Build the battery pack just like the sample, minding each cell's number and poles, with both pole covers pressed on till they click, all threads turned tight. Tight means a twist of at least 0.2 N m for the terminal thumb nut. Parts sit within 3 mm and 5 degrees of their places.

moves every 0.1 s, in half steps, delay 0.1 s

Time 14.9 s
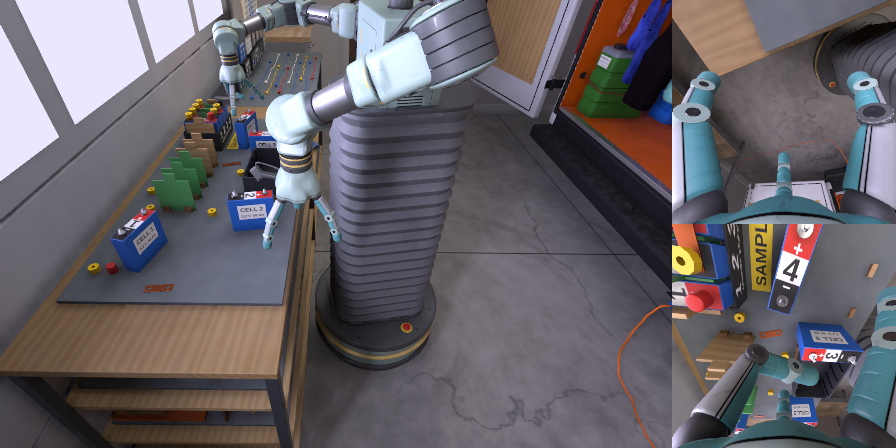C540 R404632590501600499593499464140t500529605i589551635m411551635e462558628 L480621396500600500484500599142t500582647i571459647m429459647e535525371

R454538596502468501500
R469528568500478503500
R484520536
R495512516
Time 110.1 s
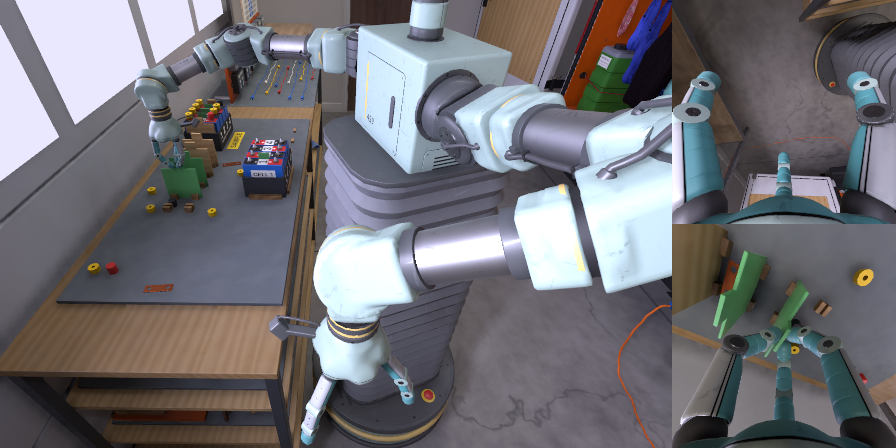C540 R372643500500600500499500400007t500487647i510506647m491505648e436562523 L502621310500600500466500594142t500582647i571459647m429459647e562526296

Rm506496499
Rt500509496i490494495m510494494
Rt500517491i481489488m518489486
Rt500523487i474485481m524485479
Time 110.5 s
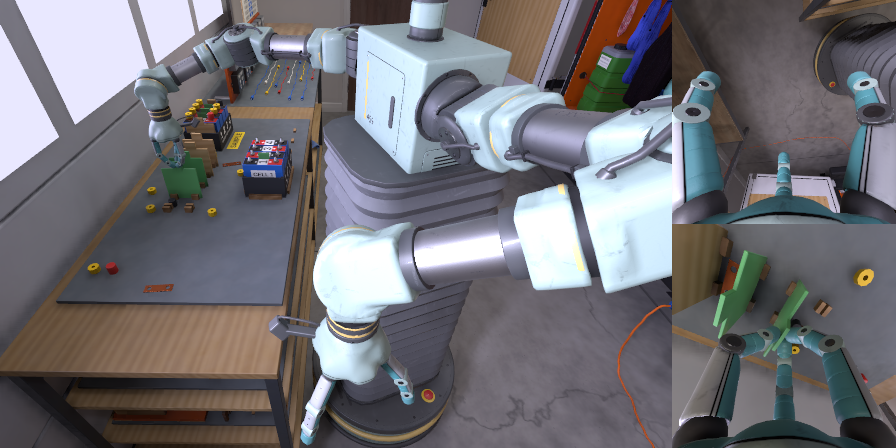C540 R372643500500600500499500400002t500488647i507504645m495504646e436562523 L502621310500600500466500594142t500582647i571459647m429459647e562526296

hold
hold
R503494500
R503490500
R503482500
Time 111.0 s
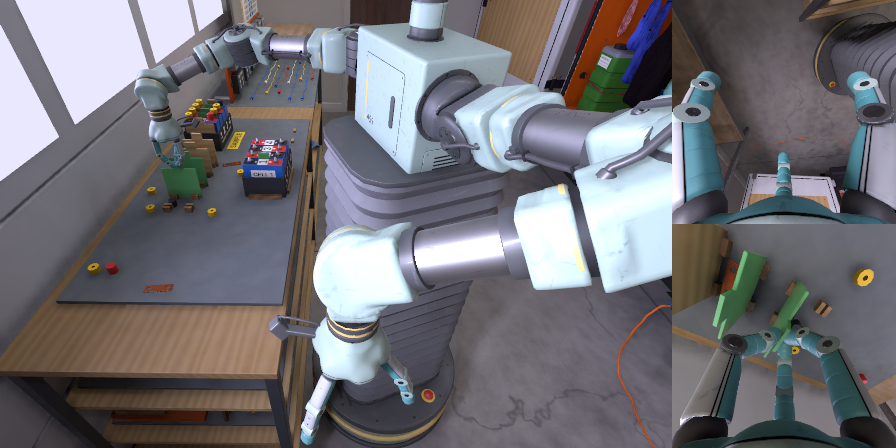C540 R372643500500600500499500400000t500489646i506504645m495504646e436562523 L502621310500600500466500594142t500582647i571459647m429459647e562526296

R502474501
R503462502
R503448502
R504426501
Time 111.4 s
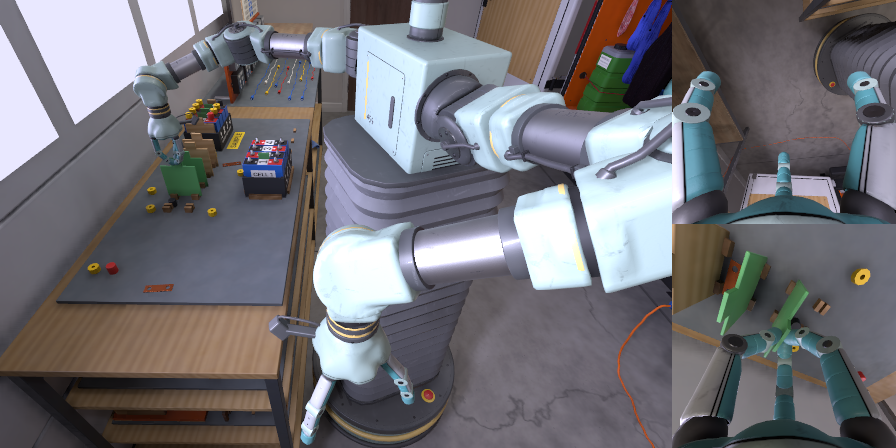C540 R372640500500600500499500400000t500489646i506504645m495504646e436559524 L502621310500600500466500594142t500582647i571459647m429459647e562526296

R507400501
R518374504
R535360510503500500500
R566364519506500499500e543418555
